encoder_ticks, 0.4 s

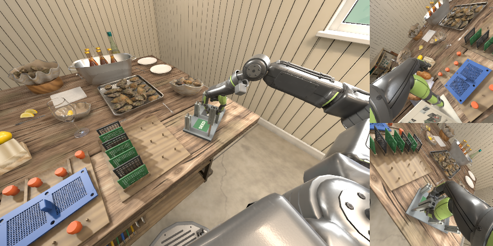R joints 93 81 -83 112 98 -63 -7, 438 -324 185, -1 -1 -100, 79 61 -2, 21, tips 15 27 124, 24 62 126, 6 63 125, -10 43 56, -22 42 51. L joints 111 93 -69 118 -87 93 -154, 353 412 324, 1 -1 -100, -100 0 -1, 96, tips 15 12 123, 21 -106 124, 4 -106 125, -13 -107 122, -28 -104 102. Torso joints 335. Base. Camera 94 -34 546, 64 -30 -71, -42 -91 0
3102,2971,1099,3322,3161,1337,1969,21,15,27,124,24,62,126,6,63,125,-10,43,56,-22,42,51,3306,3104,1258,3393,1056,3104,292,96,15,12,123,21,-106,124,4,-106,125,-13,-107,122,-28,-104,102,335,0,0,2048

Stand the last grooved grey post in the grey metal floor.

3031,2979,1066,3334,3116,1428,1960,6,17,42,120,23,53,123,6,58,123,-11,42,56,-21,42,51,3306,3104,1258,3393,1056,3104,292,96,15,12,123,21,-106,124,4,-106,125,-13,-107,122,-28,-104,102,335,0,0,2048
